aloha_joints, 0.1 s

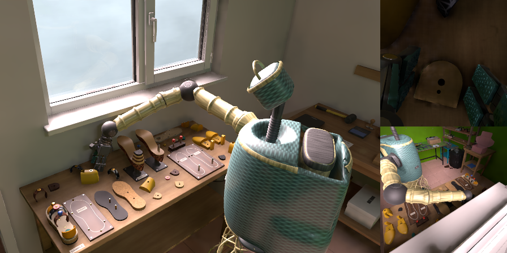R joints 100 28 62 80 101 48 5, 929 -70 26, 26 25 -93, 69 -72 0, 66. Torso joints 580. Base. Camera 54 1133 1151, 24 -83 -51, -94 -32 7
[1.740, 0.487, 1.078, 1.402, 1.769, 0.830, 0.086, 0.59, 0.580, 0.000, 0.000, 0.000]

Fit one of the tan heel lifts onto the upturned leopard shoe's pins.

[1.739, 0.486, 1.078, 1.401, 1.769, 0.830, 0.085, 0.23, 0.580, 0.000, 0.000, 0.000]
